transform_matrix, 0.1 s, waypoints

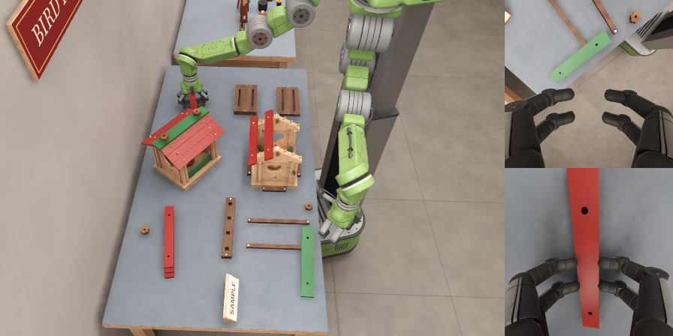R 550 -295 2, 0 0 -100, -100 4 0, 26, tips 18 -22 129, 18 20 130, -18 20 130, -18 -21 130. L 234 558 204, 0 1 -100, -82 -57 -1, 39, tips 18 28 131, 18 -27 131, -18 -27 130, -18 27 130. Base. Camera 629 1081 1254, -16 -60 -78, -97 23 1
right matrix: -0.037 -0.999 0.000 0.550 -0.999 0.037 -0.002 -0.295 0.002 0.000 -1.000 0.002; gripper: 0.026; thumb: 0.018 -0.022 0.129; index: 0.018 0.020 0.130; middle: -0.018 0.020 0.130; ring: -0.018 -0.021 0.130
left matrix: 0.566 -0.825 0.002 0.234 -0.825 -0.566 0.006 0.558 -0.004 -0.006 -1.000 0.204; gripper: 0.039; thumb: 0.018 0.028 0.131; index: 0.018 -0.027 0.131; middle: -0.018 -0.027 0.130; ring: -0.018 0.027 0.130
base: 0.000 0.000 0.000

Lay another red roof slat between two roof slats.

right matrix: -0.036 -0.999 -0.002 0.543 -0.999 0.036 -0.001 -0.288 0.001 0.002 -1.000 0.021; gripper: 0.012; thumb: 0.018 -0.017 0.127; index: 0.018 0.011 0.126; middle: -0.018 0.012 0.126; ring: -0.018 -0.011 0.126
left matrix: 0.566 -0.825 0.002 0.234 -0.825 -0.566 0.006 0.559 -0.004 -0.006 -1.000 0.204; thumb: 0.018 0.027 0.131; index: 0.018 -0.027 0.130; middle: -0.018 -0.028 0.130; ring: -0.018 0.027 0.131
base: 0.000 0.001 0.000
